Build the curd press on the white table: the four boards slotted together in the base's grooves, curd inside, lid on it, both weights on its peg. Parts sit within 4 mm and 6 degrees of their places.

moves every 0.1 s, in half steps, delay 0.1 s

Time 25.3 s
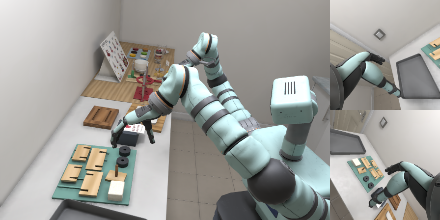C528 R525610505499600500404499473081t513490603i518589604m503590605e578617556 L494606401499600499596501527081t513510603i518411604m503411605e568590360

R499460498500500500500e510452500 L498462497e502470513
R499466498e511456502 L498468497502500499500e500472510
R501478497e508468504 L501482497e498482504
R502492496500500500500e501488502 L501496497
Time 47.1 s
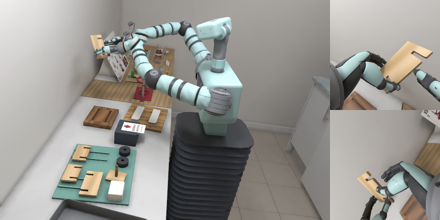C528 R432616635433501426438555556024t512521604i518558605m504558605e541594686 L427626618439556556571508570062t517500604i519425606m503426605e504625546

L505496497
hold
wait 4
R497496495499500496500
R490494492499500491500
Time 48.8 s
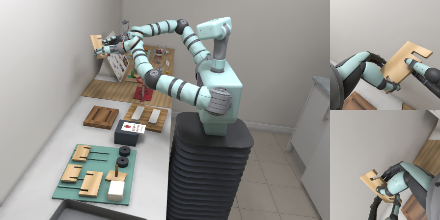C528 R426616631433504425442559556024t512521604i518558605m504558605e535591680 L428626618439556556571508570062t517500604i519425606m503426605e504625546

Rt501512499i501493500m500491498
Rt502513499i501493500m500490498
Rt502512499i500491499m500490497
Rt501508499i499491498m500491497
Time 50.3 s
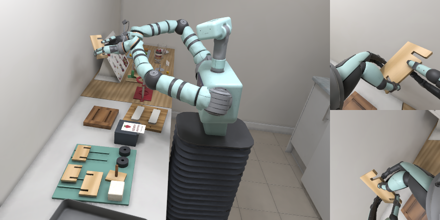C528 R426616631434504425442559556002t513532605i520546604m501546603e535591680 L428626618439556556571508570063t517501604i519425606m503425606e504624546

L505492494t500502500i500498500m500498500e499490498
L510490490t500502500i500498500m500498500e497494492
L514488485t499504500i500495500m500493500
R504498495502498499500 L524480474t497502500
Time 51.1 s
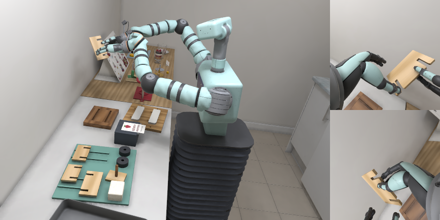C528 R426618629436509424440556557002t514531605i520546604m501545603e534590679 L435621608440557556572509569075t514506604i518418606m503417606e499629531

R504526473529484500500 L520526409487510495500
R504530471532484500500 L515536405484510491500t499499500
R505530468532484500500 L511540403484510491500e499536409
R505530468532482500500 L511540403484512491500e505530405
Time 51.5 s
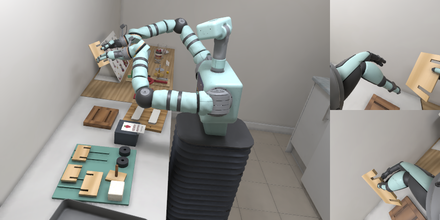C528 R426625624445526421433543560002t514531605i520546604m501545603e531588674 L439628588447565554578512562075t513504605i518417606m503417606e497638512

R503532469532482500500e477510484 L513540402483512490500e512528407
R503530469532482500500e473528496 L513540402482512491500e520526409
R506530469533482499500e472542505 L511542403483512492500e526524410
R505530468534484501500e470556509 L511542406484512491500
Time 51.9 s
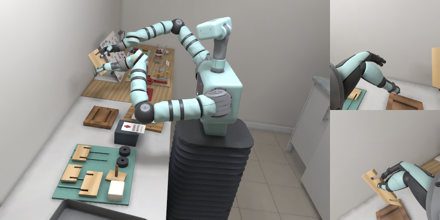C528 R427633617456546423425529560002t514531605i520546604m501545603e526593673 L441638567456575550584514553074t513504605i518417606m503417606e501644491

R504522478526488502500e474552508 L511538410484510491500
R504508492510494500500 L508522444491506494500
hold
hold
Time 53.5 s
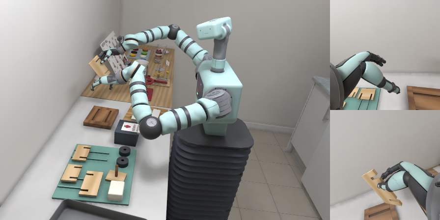C528 R429637615461558429422519559002t514531605i520546604m501545603e525598675 L443646550464582545588514545075t513504605i518417606m503417606e507647479

R553472525509510499500e538458510 L511524437489508495500
R567464532512514497500 L511532420487510495500
R576458538514516495500 L511538410486510493500
R580454540514518495500 L511540406484510491500
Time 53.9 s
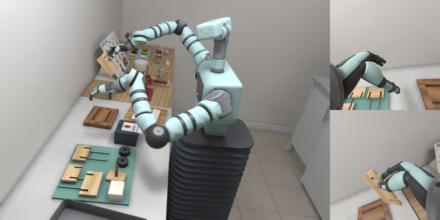C528 R442630622455564438428515568002t514531605i520546604m501545603e536590680 L445654533471587539592514537075t513504605i518417606m503417606e515649466

R581456541515518494500 L511540406484512491500
R581458541515518494500 L512542407483512492500
R581458541515518494500 L512542407483512492500
R581456541515516494500 L511540406484512491500
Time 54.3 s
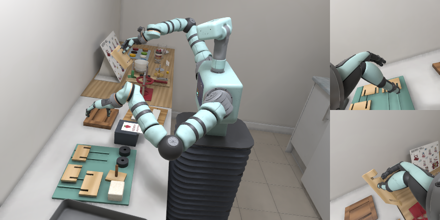C528 R460622632450572452439510578002t514531605i520546604m501545603e549588687 L447664512479593531596512527075t513504605i518417606m503417606e528650453

R579458541515516494500 L511540406484510491500
R570462535514516495500 L512540407483510492500
R555468528511512495500 L510542408483512492500
R540478519508508497500 L509542407484512491500
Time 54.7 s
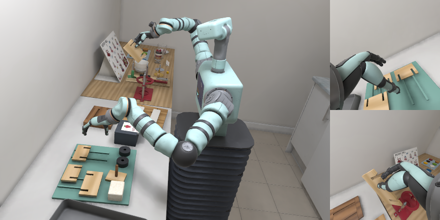C528 R474614640447577464448504585002t514531605i520546604m501545603e557590692 L449674491487597520598509517075t513504605i518417606m503417606e539648446

R526486514506506498500 L511542406484512491500
R514492507503504498500 L512544407483512492500
L511546413483512492500
L509550424483510492500
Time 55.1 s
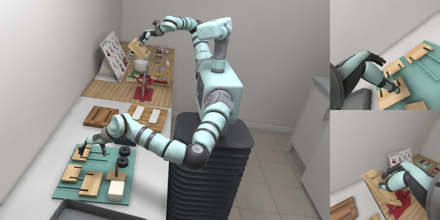C528 R477613641447579468450502587002t514531605i520546604m501545603e558591692 L451684470495599510600504507075t513504605i518417606m503417606e546647442

L508554437486510493500
L507552457489508495500
L506546474491504497500
L504530488493502497500
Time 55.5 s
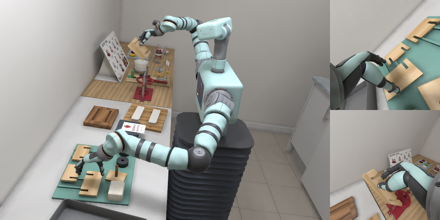C528 R477613641447579468450502587002t514531605i520546604m501545603e558591692 L452696459499600501600501501075t513504605i518417606m503417606e548650442

L503516498497502499500
hold
L503498501
hold
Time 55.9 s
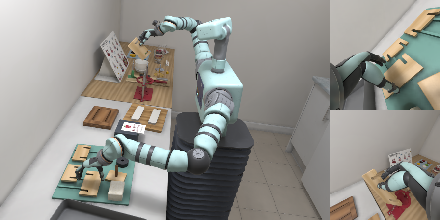C528 R477613641447579468450502587002t514531605i520546604m501545603e558591692 L452699459500600500600500500075t513504605i518417606m503417606e548651443

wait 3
R502496503 L501496502
R503496505 L501496504
L502496503
R502498503
hold
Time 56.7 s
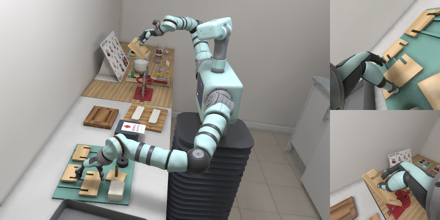C528 R477613642447579468450502587002t514531605i520546604m501545603e558591693 L452699459500600500600500500075t513504605i518417606m503417606e548651443

hold
R498506501484502498500
R493516504469504497500
R492518506463504496500 L501496502
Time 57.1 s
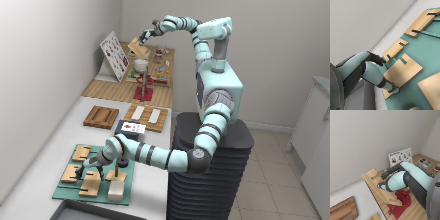C528 R477614642448576462451509587002t514531605i520546604m501545603e559594694 L452699459500600500600500500075t513504605i518417606m503417606e548651443

R493516507462506497500
R495514506462508497500
R496514505463506496500
R498512504463506496500
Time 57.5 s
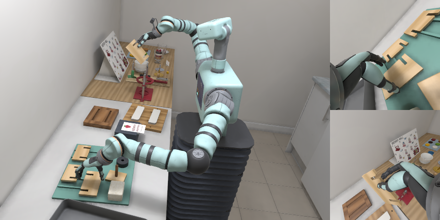C528 R475618642447564444456535583002t514531605i520546604m501545603e561599698 L452699459500600500600500500075t513504605i518417606m503417606e548651443

R498510504463508496500
R498510504464508493500
R499510503464508493500
R498506501463508496500
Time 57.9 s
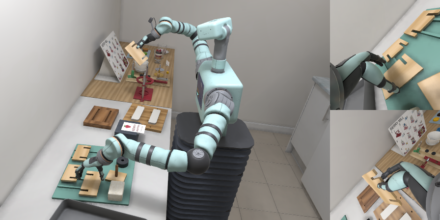C528 R473620643446549432462559572002t514531605i520546604m501545603e563605700 L452699459500600500600500500075t513504605i518417606m503417606e548651443

R498504501465508495500
R501504502464510493500e512512507
R501504502464510493500
R500502500465508495500
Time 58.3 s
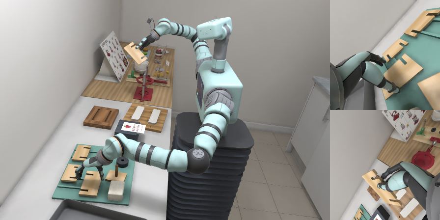C528 R473621642442531424470578555002t514531605i520546604m501545603e565608702 L452698459500600500600500500075t513504605i518417606m503417606e548651443

R502502499465508495500
R502502499464510493500
R500498500464508493500
R500498500466508492500
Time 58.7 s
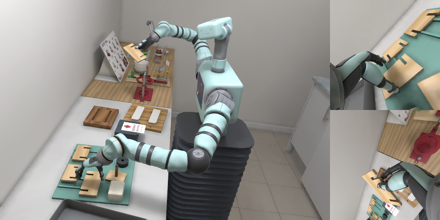C528 R472622642438512422477592533002t514531605i520546604m501545603e567612704 L452699459500600500600500500075t513504605i518417606m503417606e548651443

R501498497464508490500
R501498494464508490500
R502496496464508490500
R501496497464508490500e506506501
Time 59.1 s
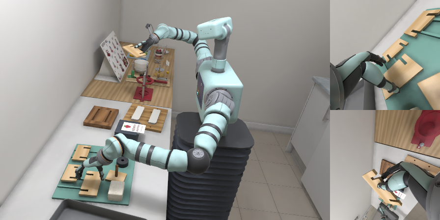C528 R471621642433496426485599508002t514531605i520546604m501545603e569615704 L452699459500600500600500500075t513504605i518417606m503417606e548651443

R499496496464508490500
R499494496464508490500
R498494494464506490500
R500496493466506489500
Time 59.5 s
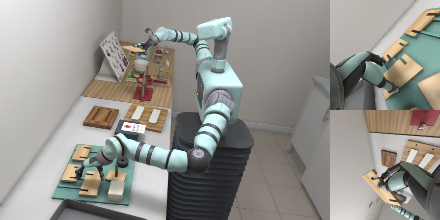C528 R470620641428482433492598481002t514531605i520546604m501545603e569617705 L452699459500600500600500500075t513504605i518417606m503417606e548651443

R500494493466506489500
R498494494465506488500
R497496492467506486500
R496496491467506486500
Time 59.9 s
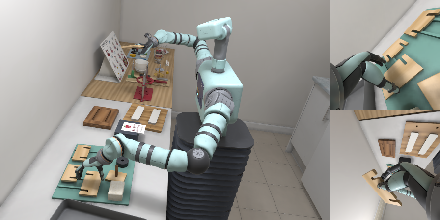C528 R469620640423472443499590456002t514531605i520546604m501545603e569619705 L452699459500600500600500500075t513504605i518417606m503417606e548651443

R496496491465506485500
R496496491465504485500
R496496491467504484500
R495498489467506484500
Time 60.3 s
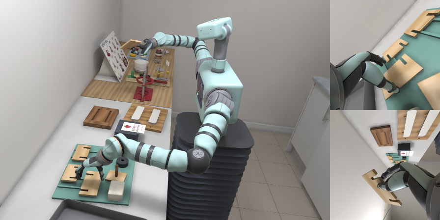C528 R467619638417467454507575434002t514531605i520546604m501545603e567621705 L452699459500600500600500500075t513504605i518417606m503417606e548651443

R497498488467506484500
R494498487469504483500
R492500488469504480500
R491502487469504480500
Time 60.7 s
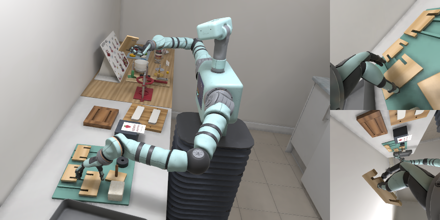C528 R465620636411469466513555418002t514531605i520546604m501545603e564622705 L452699459500600500600500500075t513504605i518417606m503417606e548651443

R493502486469504480500
R493502486471504479500
R490504485470506477500
R488506486472506476500
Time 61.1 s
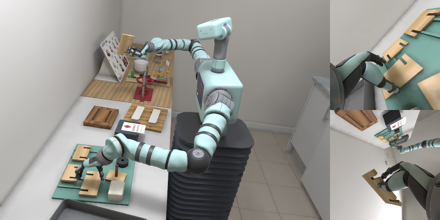C528 R462621633406477476517532407002t514531605i520546604m501545603e560625705 L452699459500600500600500500075t513504605i518417606m503417606e548651443

R488506486474506476500
R488508486474506476500
R488510486473506475500
R488512486474508472500
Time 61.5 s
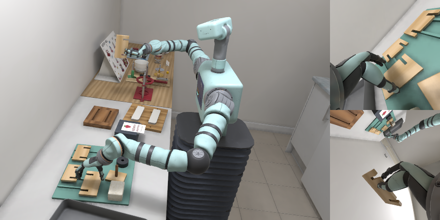C528 R458624630402491484516508402002t514531605i520546604m501545603e555626704 L452699459500600500600500500075t513504605i518417606m503417606e548651443

R485512486476508472500
R484512487478510471500
R485514488478510471500
R485516488481510472500
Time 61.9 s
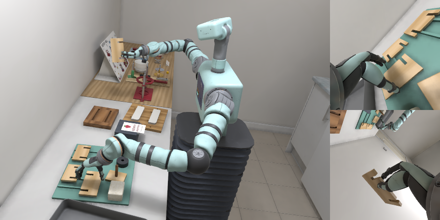C528 R454628627401510491508487401002t514531605i520546604m501545603e549624703 L452699459500600500600500500075t513504605i518417606m503417606e548651443

R484518487481512472500
R482520488481514469500
R482520488481514469500
R481520486483514471500
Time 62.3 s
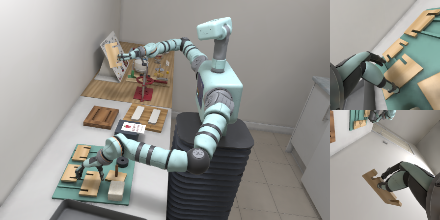C528 R450634624405532497494472404002t514531605i520546604m501545603e542622700 L452699459500600500600500500075t513504605i518417606m503417606e548651443

R480522485484514470500e461508485
R480524485486516469500
R479524483487518470500
R477526480488518472500
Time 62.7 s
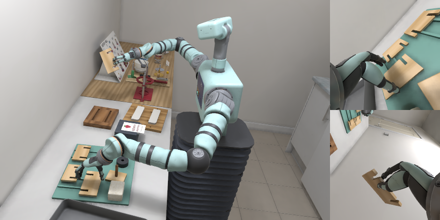C528 R445640621415553502475464410002t514531605i520546604m501545603e534624697 L452699459500600500600500500075t513504605i518417606m503417606e548651443

R475526478488520472500
R474526476490522471500
R473526475491524472500
R474526472492526474500
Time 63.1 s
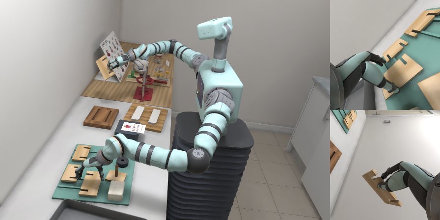C528 R439647616430571509453465419002t514531605i520546604m501545603e522627690 L452699459500600500600500500075t513504605i518417606m503417606e548651443

R474528469493526476500
R474528465494528477500
R474528462493530478500
R476530458494532480500
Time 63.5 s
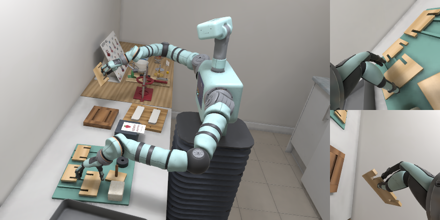C528 R433655609448583518432471433002t514531605i520546604m501545603e510631678 L452699459500600500600500500075t513504605i518417606m503417606e548651443

R479532454493532483500
R482532449494532485500
R488534447494534487500
R492538445493536490500
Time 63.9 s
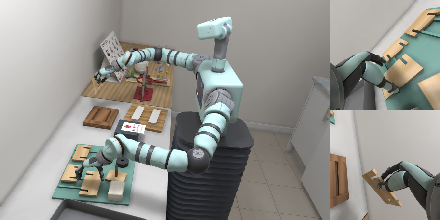C528 R429663599465590525414479454002t514531605i520546604m501545603e500634662 L452699459500600500600500500075t513504605i518417606m503417606e548651443

R498542443493536490500
R505546443492534488500e474518416
R510548447493532490500
R507550468497520495500
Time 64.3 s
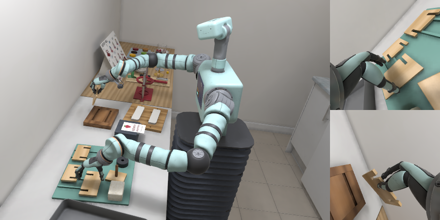C528 R428674586480594527403486479002t514531605i520546604m501545603e494639644 L452699459500600500600500500075t513504605i518417606m503417606e548651443

R504550492
R505544504
R503532505
R502522503
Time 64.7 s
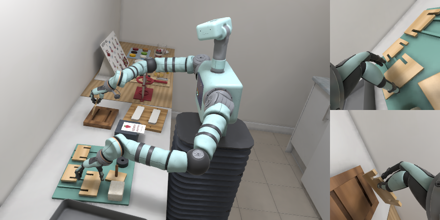C528 R429685583483595527402487485002t514531605i520546604m501545603e495644642 L452699459500600500600500500075t513504605i518417606m503417606e548651443

R503510501
R503502501
hold
hold
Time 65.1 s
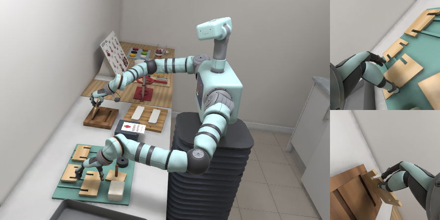C528 R429687583483595527402487485002t514531605i520546604m501545603e495645641 L452699459500600500600500500075t513504605i518417606m503417606e548651443

hold
hold
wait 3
R501498502494512499500 L503502505
R499502503491520497500 L502508511
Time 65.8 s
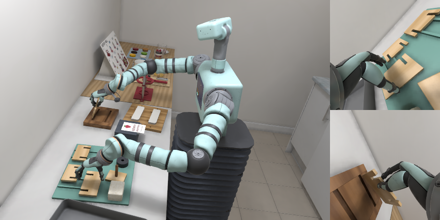C528 R429687583485595526401487489002t514531605i520546604m501545603e495646641 L452699459500600500600500500075t513504605i518417606m503417606e548651443

R501504504493514497500 L502518513
R502502503497506499500 L501524516
R504504502 L503522515
R504506502 L502518511
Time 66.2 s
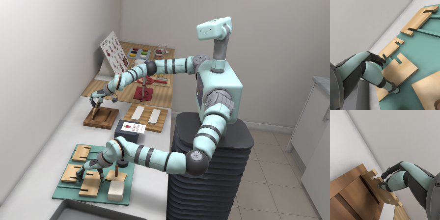C528 R429689583487596524401488496002t514531605i520546604m501545603e495647640 L452704462500600500600500500075t513504605i518417606m503417606e548655444

R506504501 L502512506
R506502501 L502506503
R508502502 L503500501
R508502502499500498500
